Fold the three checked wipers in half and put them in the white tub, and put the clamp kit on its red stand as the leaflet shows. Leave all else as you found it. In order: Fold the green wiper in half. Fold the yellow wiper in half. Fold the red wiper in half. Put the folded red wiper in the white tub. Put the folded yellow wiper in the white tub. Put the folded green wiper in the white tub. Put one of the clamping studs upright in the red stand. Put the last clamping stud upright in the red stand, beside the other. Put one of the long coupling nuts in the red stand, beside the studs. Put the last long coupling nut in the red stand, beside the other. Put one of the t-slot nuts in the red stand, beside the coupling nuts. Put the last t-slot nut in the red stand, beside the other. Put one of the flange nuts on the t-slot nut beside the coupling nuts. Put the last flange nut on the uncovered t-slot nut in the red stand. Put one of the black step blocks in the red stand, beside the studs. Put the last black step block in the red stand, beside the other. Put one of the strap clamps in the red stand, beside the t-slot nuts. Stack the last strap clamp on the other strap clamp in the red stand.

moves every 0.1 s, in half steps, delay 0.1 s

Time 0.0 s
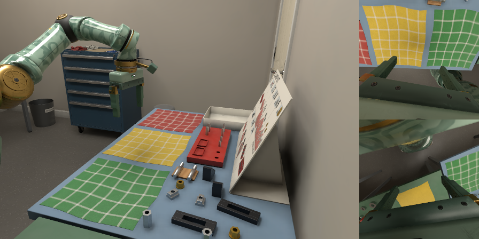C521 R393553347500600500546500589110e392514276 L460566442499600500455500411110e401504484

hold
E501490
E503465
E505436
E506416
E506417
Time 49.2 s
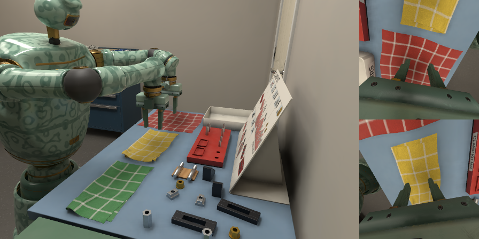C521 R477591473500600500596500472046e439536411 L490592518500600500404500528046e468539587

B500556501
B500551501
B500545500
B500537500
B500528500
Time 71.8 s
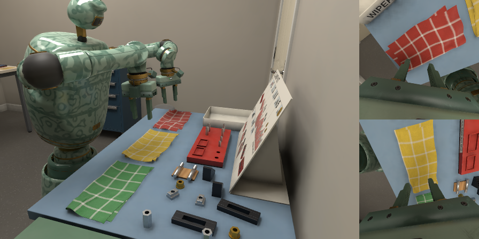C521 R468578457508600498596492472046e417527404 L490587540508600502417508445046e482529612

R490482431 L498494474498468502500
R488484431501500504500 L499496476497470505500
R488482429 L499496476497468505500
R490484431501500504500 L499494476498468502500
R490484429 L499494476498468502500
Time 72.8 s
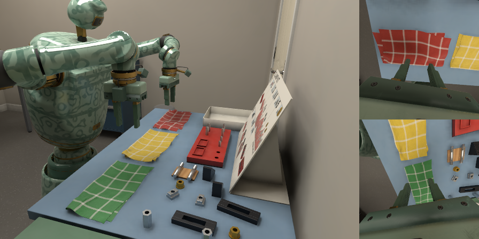C521 R463569419502600500596498472046e395526395 L490585526502600501462502408046e484522598

R494490458 L500496486498482502500
hold
hold
L500500502498500500500
hold
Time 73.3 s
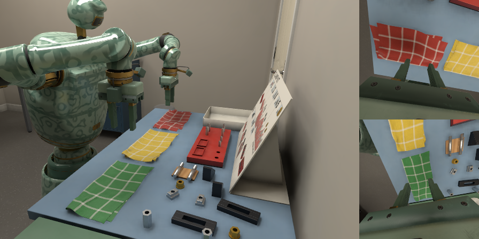C521 R462567411500600500596500472046e392525394 L490585523500600500472501404046e484520595

L498500500500500500500
hold
hold
L499528480
L499556462
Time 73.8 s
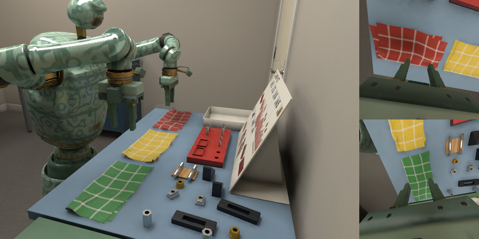C521 R462567412500600500596500472046e392525394 L490585523500600500472500404046e484521595

L496566458
L497560462
L496552474
L498544484
L499532492
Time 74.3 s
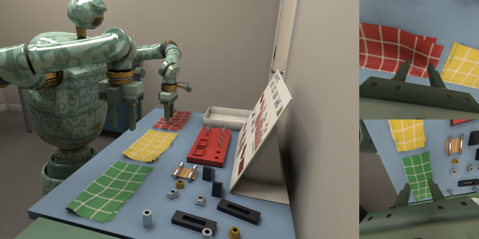C521 R462567411500600500596500472046e392525394 L490601514500600501472501404046e487530585

L500522498
L498510500
hold
L500500500500502500500
hold
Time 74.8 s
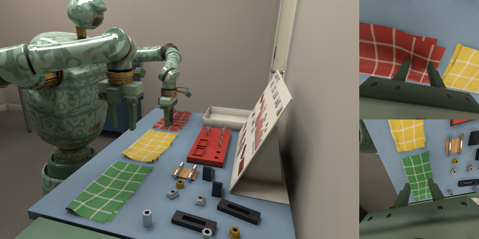C521 R462567411500600500596500472046e392525394 L490605513500600500472500404046e487533584

hold
hold
hold
L498496500
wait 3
L500500502
L500502502
L498504500
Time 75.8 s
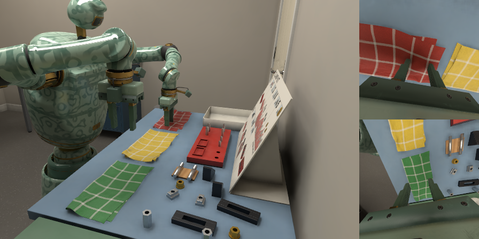C521 R462567411500600500596500472046e392525394 L490605513500600500471500404046e487533584

L498506500
L500506500
L500504500
L498504500
L498504500
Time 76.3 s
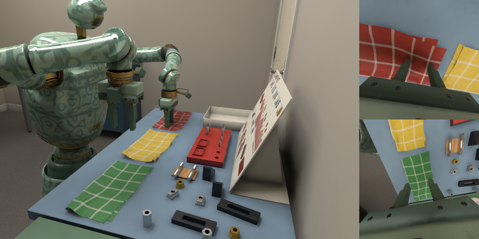C521 R462567411500600500596500472046e392525394 L490607513500600500471500404046e487534583

L498506500
hold
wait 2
L498506500500500500493
hold
L498504502
